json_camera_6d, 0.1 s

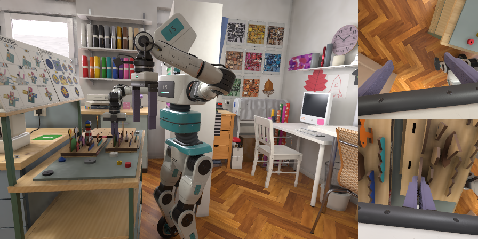R -396 123 1214, -4 98 17, 99 1 15, 5. L -124 8 681, -4 98 17, -53 -16 83, 128. Base. Camera 416, 4 -98 -17
{"right": {"position": [-0.396, 0.123, 1.214], "rotation": [-0.150, -0.173, 0.973, 0.988, 0.012, 0.155], "gripper": 0.005}, "left": {"position": [-0.124, 0.008, 0.681], "rotation": [-0.845, 0.060, -0.532, -0.534, -0.162, 0.830], "gripper": 0.128}, "base": [0.000, 0.000, 0.000]}

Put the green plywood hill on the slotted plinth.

{"right": {"position": [-0.396, 0.127, 1.214], "rotation": [-0.150, -0.173, 0.973, 0.988, 0.012, 0.155], "gripper": 0.015}, "left": {"position": [-0.124, 0.008, 0.681], "rotation": [-0.845, 0.061, -0.531, -0.534, -0.162, 0.830], "gripper": 0.128}, "base": [0.000, 0.000, 0.000]}
